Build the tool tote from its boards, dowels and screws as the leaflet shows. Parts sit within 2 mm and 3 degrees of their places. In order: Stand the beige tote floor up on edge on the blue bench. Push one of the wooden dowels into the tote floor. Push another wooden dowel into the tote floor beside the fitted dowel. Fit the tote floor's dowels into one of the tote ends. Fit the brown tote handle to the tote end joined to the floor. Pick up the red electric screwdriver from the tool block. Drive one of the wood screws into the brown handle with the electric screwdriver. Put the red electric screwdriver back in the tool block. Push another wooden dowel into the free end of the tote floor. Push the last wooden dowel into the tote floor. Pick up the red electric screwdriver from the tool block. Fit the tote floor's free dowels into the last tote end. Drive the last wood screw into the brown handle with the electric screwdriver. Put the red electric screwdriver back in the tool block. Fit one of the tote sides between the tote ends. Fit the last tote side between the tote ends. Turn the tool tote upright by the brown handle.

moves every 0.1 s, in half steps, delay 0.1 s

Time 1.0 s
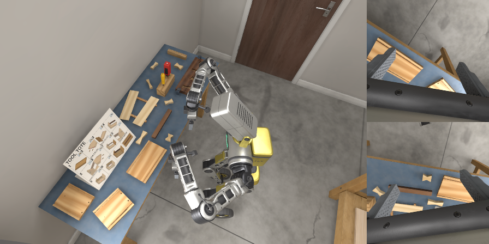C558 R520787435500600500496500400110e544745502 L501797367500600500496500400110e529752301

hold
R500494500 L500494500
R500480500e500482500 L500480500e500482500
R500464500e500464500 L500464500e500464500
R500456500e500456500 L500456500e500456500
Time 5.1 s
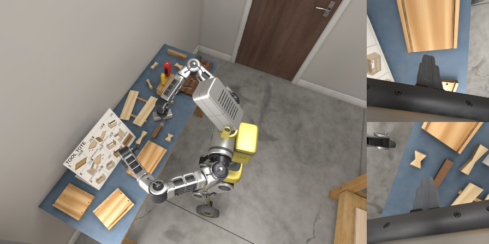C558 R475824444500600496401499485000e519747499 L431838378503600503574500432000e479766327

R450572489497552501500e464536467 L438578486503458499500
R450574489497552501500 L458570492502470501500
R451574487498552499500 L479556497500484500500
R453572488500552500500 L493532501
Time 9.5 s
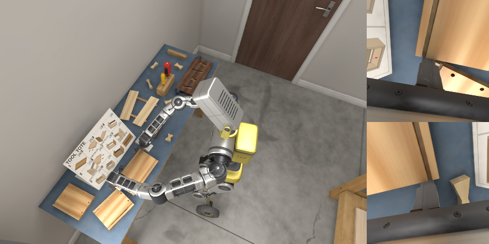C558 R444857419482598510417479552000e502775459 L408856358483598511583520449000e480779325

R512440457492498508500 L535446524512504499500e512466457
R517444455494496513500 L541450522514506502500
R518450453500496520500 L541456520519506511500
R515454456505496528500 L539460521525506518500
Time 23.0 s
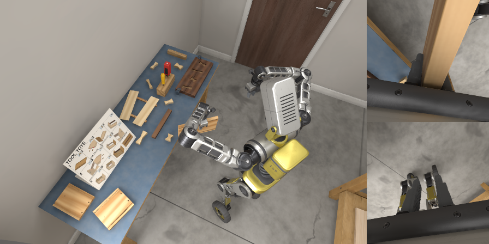C558 R627801494500600500590500543026e701760494 L541831454500600500522500403018e514748397

B500500426
B500500429
B500500433
B500500438
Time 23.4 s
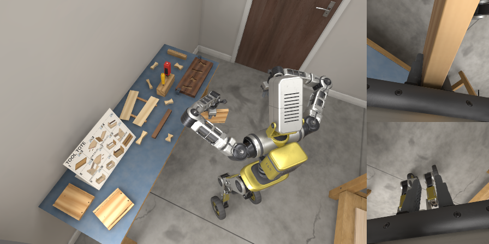C558 R649801493500600500597500524026e718760481 L557831472500600500502500400018e518748417

R498498499 B500500444
L498498499 B500500451
B500500457
R500500500 B500500464
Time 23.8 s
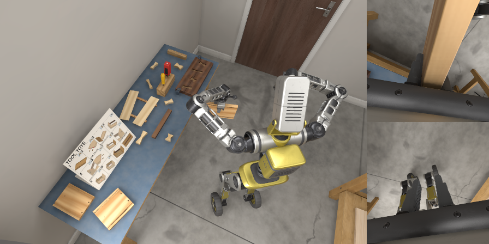C558 R668801488500600500600500505026e736760462 L574831485500600500483500401018e527748441

B500500472
R500500500500498500500 B500500480
R498500499 L498498499 B500500488
R497500501
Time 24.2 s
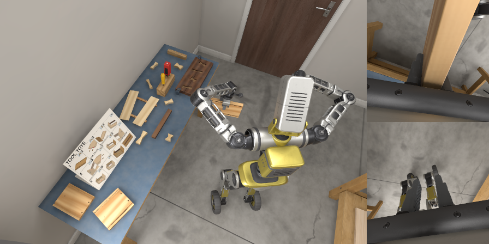C558 R676801485500600500600500498026e741760455 L582831489500600500476500403018e531748447

L498498499 B503500505
B508500513
B514500521
L499498502500498500500 B520500529
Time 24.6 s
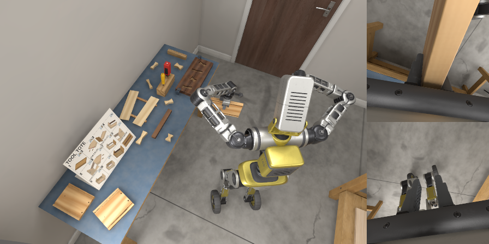C558 R674801488500600500600500500026e738760462 L580830490500600500478500403018e528748447

L498498499 B525501537
R497500501 B529501544
B534502551
B538502557
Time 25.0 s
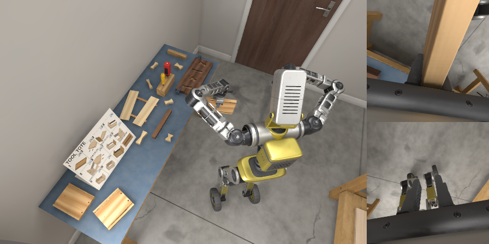C558 R659801504500600500599500512026e725760488 L566830494500600501491500400018e519748445

B541502563
B545503568
L498498499 B548503572
B550503575
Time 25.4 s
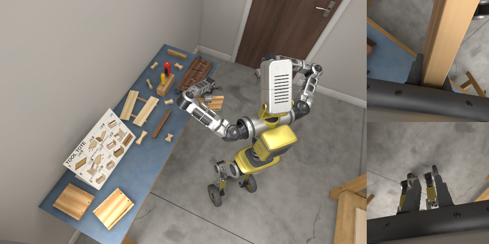C558 R632801525500600500595500532026e698760524 L543830497500600500511501401018e506748439

B551504578
B553504580
R498500499 B553504581
B553504581
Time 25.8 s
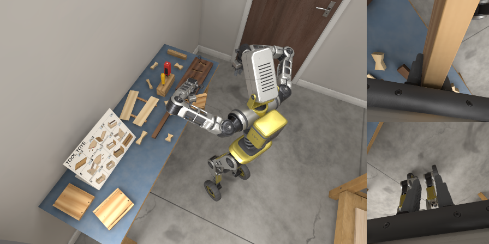C558 R594801544500600500584500554026e658760558 L514831494500600500534500406018e492748429

B553504580
B552504579
B550504576
B548503573
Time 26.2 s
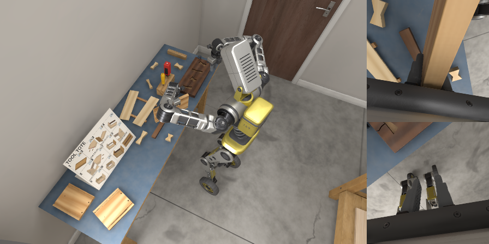C558 R552801552500600500569500573026e611760582 L486831484500600500556500417018e482748416

B546503569
B542503564
B538502558
B535501552
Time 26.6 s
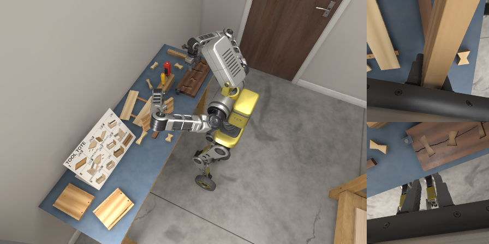C558 R516801551500600500552500585026e569760592 L465831471500600500572500431018e475748404

B531501546
R502500501 B525501539
L502498501 B520501531
B515500523
